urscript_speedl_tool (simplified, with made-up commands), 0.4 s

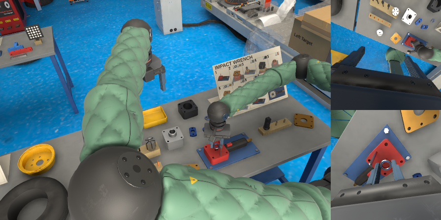R 148 950 790, 0 100 0, -99 0 16, 31. L -109 534 678, 0 100 0, 85 0 52, 110. Camera 1035, -6 67 74, 100 9 0

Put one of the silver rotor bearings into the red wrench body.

right: speedl(in_tool([0.000, 0.000, 0.021, 0.00, 0.00, 0.00]), a=5)
right: rq_move(209)
left: speedl(in_tool([0.000, 0.000, 0.000, 0.00, 0.00, 0.00]), a=5)
left: rq_move(0)
